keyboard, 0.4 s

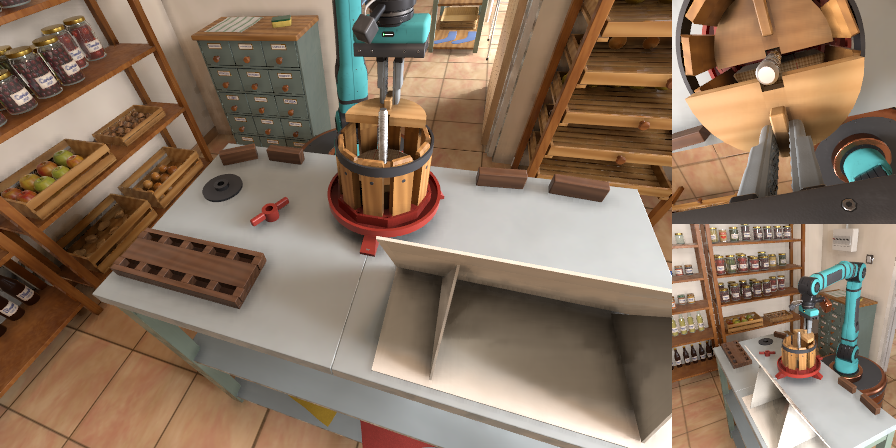R 68 278 553, 0 100 0, -95 0 31, 11. Camera 508, -8 74 67, 99 10 0

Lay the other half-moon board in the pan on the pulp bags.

> a3 f20 s7 x11
